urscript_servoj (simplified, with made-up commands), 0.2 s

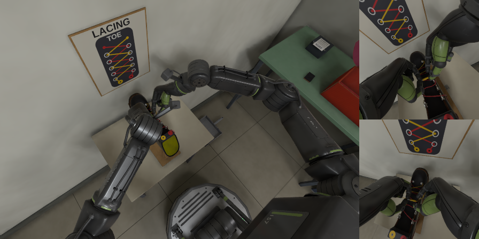R joints 80 28 -72 82 82 -67 69, 566 -16 205, -30 59 -75, 93 -1 -38, 6, tips 15 32 124, 15 61 125, 7 44 74, -10 41 66, -21 39 60. L joints 75 24 -69 94 50 -80 68, 563 23 187, -4 -22 -97, -100 1 4, 0, tips 18 -36 106, 20 -50 108, 6 -44 67, -10 -41 60, -22 -40 54. Torso joints 234. Base. Camera 314 154 800, 27 -34 -90, -62 -78 11
right: servoj([1.3905, 0.4949, -1.2570, 1.4233, 1.4324, -1.1675, 1.2069])
right: rq_move(240)
right: set_thumb([0.015, 0.032, 0.124])
right: set_index([0.015, 0.061, 0.125])
right: set_middle([0.007, 0.044, 0.074])
right: set_ring([-0.010, 0.041, 0.066])
right: set_little([-0.021, 0.039, 0.060])
left: servoj([1.3093, 0.4217, -1.1986, 1.6394, 0.8761, -1.3922, 1.1868])
left: rq_move(255)
left: set_thumb([0.018, -0.036, 0.106])
left: set_index([0.020, -0.050, 0.108])
left: set_middle([0.006, -0.044, 0.067])
left: set_ring([-0.010, -0.041, 0.060])
left: set_little([-0.022, -0.040, 0.054])
set_torso([0.234])
set_base([0.000, 0.000, 0.0000])

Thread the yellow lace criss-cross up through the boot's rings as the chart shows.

right: servoj([1.3360, 0.5137, -1.2184, 1.4180, 1.4760, -1.1082, 1.1552])
right: set_thumb([0.014, 0.032, 0.124])
right: set_middle([0.007, 0.044, 0.075])
right: set_ring([-0.010, 0.041, 0.065])
left: set_thumb([0.018, -0.039, 0.105])
left: set_index([0.020, -0.047, 0.106])
